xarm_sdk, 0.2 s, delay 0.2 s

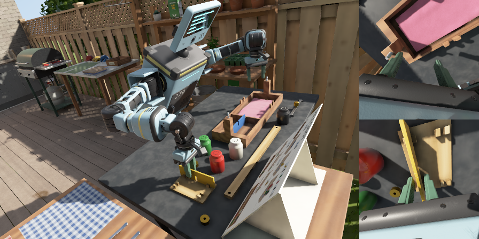R 512 -503 847, 0 0 -100, 3 -100 0, 22. L 478 209 969, 0 1 -100, -71 -70 0, 70. Base. Camera 966 -983 1425, -61 64 -47, 77 62 -17
right.set_servo_cartesian([512.3, -502.9, 846.6, 179.7, -0.2, 1.9])
right.set_gripper_position(170)
left.set_servo_cartesian([477.9, 209.3, 968.7, -179.8, 0.4, -45.3])
left.set_gripper_position(538)
base.move(0.0, 0.0, 0.0)

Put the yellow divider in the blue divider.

right.set_servo_cartesian([512.2, -502.9, 846.6, 179.7, -0.2, 1.9])
right.set_gripper_position(0)
base.move(-0.1, 0.0, 0.0)
